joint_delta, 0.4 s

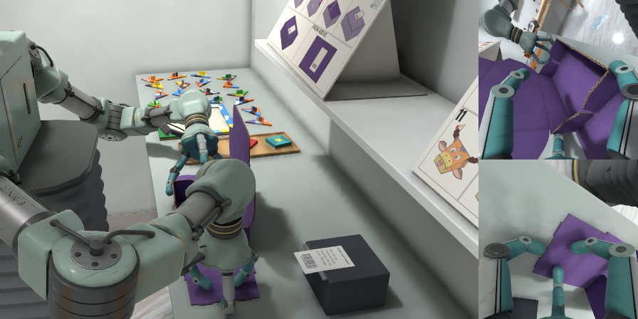R joints 73 51 -81 110 -129 101 115, 458 -235 766, 0 11 -99, -3 99 11, 44, tips 0 -30 132, 26 15 132, -26 15 132. L joints 31 38 -30 107 -98 78 165, 448 64 842, 1 -94 -34, -87 16 -47, 142, tips 0 88 141, 51 -30 152, -79 -45 140. Torso joints 255. Base. Camera 381 -949 1386, 13 89 -44, 99 -14 1

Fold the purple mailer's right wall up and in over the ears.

R486498516501514483505501t500500500i500500500m500500500 L500499500498501501498485t500495502i500500500m503505501 B500500500
